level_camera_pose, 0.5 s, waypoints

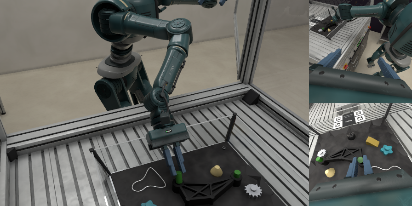R 66 580 534, 28 62 -73, -93 -1 -37, 17. L 248 313 1258, -56 58 -59, -62 18 76, 110. Camera 652, 0 56 83, 100 0 0
R517645383528562427407499463017 L562578564444558441438518576110

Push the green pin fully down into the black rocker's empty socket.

R516647385528562427407499463000
